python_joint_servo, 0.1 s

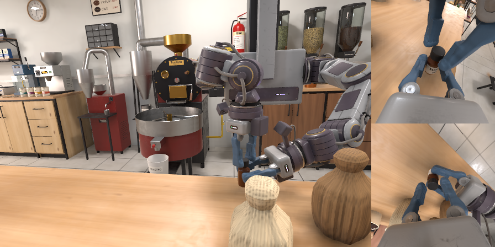R joints 104 -8 -14 20 -70 -73 -155, 521 -110 990, 0 0 -100, -76 65 0, 28. L joints 89 6 51 59 -23 -20 103, 519 -106 951, 24 -93 -29, -97 -25 0, 23. Torso joints 472. Base. Camera 977 -153 1194, -95 -17 -26, -16 98 -6
right.servo_j([1.817, -0.147, -0.250, 0.355, -1.225, -1.279, -2.712])
right.gripper.move(0.028)
left.servo_j([1.548, 0.101, 0.894, 1.033, -0.402, -0.349, 1.798])
left.gripper.move(0.023)
torso.move(0.472)
base.move(0.000, 0.000, 0.000)

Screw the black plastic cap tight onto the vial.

right.servo_j([1.817, -0.147, -0.250, 0.352, -1.228, -1.281, -2.725])
right.gripper.move(0.015)
left.gripper.move(0.000)
